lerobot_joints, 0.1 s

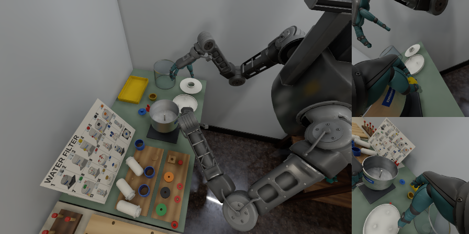R joints 21 13 -11 123 22 -102 3, 506 -172 1033, 0 0 -100, 94 35 0, 96, tips 15 -12 123, 21 106 124, 4 106 125, -13 107 122. L joints 38 39 -60 108 73 -55 -30, 435 19 896, 2 -13 -99, -15 98 -13, 11, tips 22 -29 124, 15 -66 125, 7 -44 65, -10 -42 57. Torso joints 392. Base. Camera 434 517 1638, 8 -56 -82, -98 -19 3
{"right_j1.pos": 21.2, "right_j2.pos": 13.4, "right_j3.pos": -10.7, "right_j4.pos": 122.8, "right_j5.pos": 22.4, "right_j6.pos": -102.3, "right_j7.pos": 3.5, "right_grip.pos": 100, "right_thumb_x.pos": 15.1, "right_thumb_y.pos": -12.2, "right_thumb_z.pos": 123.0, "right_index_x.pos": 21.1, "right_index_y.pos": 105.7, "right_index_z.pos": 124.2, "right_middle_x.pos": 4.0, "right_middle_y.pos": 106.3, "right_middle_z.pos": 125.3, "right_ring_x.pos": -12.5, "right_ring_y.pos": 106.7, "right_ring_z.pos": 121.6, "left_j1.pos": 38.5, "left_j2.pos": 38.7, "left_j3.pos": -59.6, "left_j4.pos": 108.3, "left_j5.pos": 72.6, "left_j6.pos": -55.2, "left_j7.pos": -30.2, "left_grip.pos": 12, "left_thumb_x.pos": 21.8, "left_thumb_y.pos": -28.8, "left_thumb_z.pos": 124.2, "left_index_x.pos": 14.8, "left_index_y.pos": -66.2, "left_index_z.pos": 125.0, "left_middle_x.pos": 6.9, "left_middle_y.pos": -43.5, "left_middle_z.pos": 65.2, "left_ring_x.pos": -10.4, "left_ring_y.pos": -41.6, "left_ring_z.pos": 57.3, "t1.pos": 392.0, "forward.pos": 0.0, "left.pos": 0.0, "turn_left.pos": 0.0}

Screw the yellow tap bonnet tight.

{"right_j1.pos": 21.6, "right_j2.pos": 13.3, "right_j3.pos": -10.7, "right_j4.pos": 122.5, "right_j5.pos": 22.5, "right_j6.pos": -102.3, "right_j7.pos": 3.4, "right_grip.pos": 100, "right_thumb_x.pos": 14.9, "right_thumb_y.pos": -12.0, "right_thumb_z.pos": 123.1, "right_index_x.pos": 21.1, "right_index_y.pos": 105.6, "right_index_z.pos": 124.3, "right_middle_x.pos": 3.9, "right_middle_y.pos": 106.3, "right_middle_z.pos": 125.3, "right_ring_x.pos": -12.6, "right_ring_y.pos": 106.7, "right_ring_z.pos": 121.6, "left_j1.pos": 45.6, "left_j2.pos": 32.1, "left_j3.pos": -61.2, "left_j4.pos": 94.4, "left_j5.pos": 92.3, "left_j6.pos": -69.8, "left_j7.pos": -62.2, "left_grip.pos": 0, "left_thumb_x.pos": 11.6, "left_thumb_y.pos": -36.2, "left_thumb_z.pos": 121.7, "left_index_x.pos": 16.6, "left_index_y.pos": -54.7, "left_index_z.pos": 122.2, "left_middle_x.pos": 6.8, "left_middle_y.pos": -43.5, "left_middle_z.pos": 64.3, "left_ring_x.pos": -10.4, "left_ring_y.pos": -41.7, "left_ring_z.pos": 56.5, "t1.pos": 391.9, "forward.pos": 0.2, "left.pos": 0.0, "turn_left.pos": 0.0}
